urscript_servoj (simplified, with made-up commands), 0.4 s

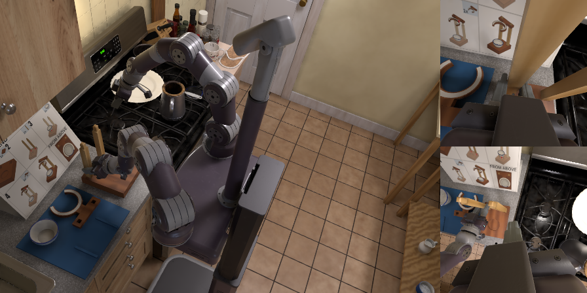R joints 9 13 34 90 32 25 -60, 523 -214 1236, 38 16 -91, 41 -91 1, 0. L joints -36 60 44 61 47 -44 -11, 556 -30 1005, 82 4 -57, 7 -100 3, 27. Torso joints 956. Base. Camera -175 718 2355, 16 -63 -76, -91 -39 13
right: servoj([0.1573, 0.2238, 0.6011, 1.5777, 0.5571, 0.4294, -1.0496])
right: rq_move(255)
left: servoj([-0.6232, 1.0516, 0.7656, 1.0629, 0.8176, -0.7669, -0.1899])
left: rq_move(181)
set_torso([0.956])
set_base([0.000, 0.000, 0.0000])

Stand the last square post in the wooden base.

right: servoj([0.1531, 0.2216, 0.5988, 1.5813, 0.5520, 0.4279, -1.0414])
left: servoj([-0.5917, 1.0103, 0.7800, 1.0854, 0.7730, -0.7080, -0.1504])
left: rq_move(135)
set_base([0.000, 0.000, 0.0003])
